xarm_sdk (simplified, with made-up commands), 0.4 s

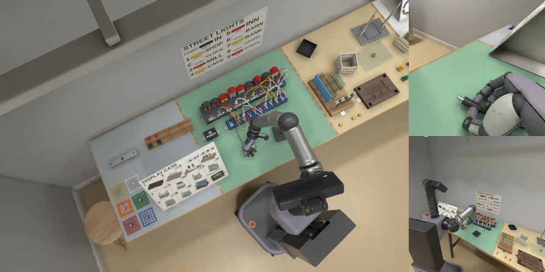R 376 -101 0, -57 10 -81, 17 98 0, 0, tips 14 29 90, 16 46 91, 5 37 57, -8 34 51. Base. Camera 193 222 1687, 26 -11 -96, -66 -74 -9
arm.set_servo_cartesian([375.8, -100.9, -0.4, 179.9, -35.7, 170.1])
arm.set_gripper_position(3)
arm.move_thumb(14.1, 28.9, 89.7)
arm.move_index(15.6, 46.3, 91.0)
arm.move_middle(5.4, 37.1, 57.4)
arm.move_ring(-8.5, 33.9, 51.3)
base.move(0.0, 0.0, 0.0)

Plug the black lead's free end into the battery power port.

arm.set_servo_cartesian([375.2, -100.9, 34.4, 180.0, -35.9, 170.0])
arm.set_gripper_position(5)
arm.move_thumb(16.1, 38.0, 85.8)
arm.move_index(17.6, 37.4, 86.1)
arm.move_middle(5.4, 37.1, 54.4)
arm.move_ring(-8.5, 34.9, 48.7)
base.move(0.1, -0.1, 0.0)
